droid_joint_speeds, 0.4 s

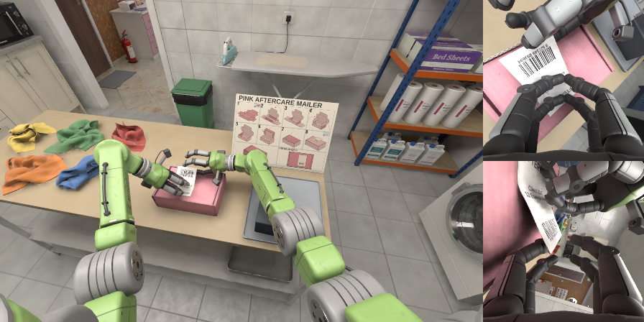R joints -16 32 30 20 105 -76 -87, 645 204 948, 14 98 -15, -22 18 96, 21, tips 18 -19 147, 18 18 147, -18 18 147, -18 -17 146. L joints 20 -6 81 29 83 -129 81, 558 221 915, 18 -55 -82, -73 -63 27, 0, tips 18 7 146, 18 -6 146, -18 -4 144, -18 8 146. Torso joints 670. Base. Head 0 46. Camera 113 2 1518, 69 1 -72, 1 -100 0

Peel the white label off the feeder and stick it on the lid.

[0.00, 0.01, -0.01, 0.00, 0.00, 0.00, 0.00, 0.85, 0.001, 0.003, -0.002, 0.000, 0.000, 0.000, 0.000, 0.000, 0.000, 0.000, 0.000, 0.000, -0.04, 0.19, -0.15, -0.07, -0.06, 0.08, -0.04, 1.00, 0.000, 0.000, 0.000, 0.000, 0.000, 0.000, 0.000, 0.000, 0.000, 0.000, 0.000, 0.000, -0.001, 0.000, 0.000, 0.000, 0.00, 0.00]
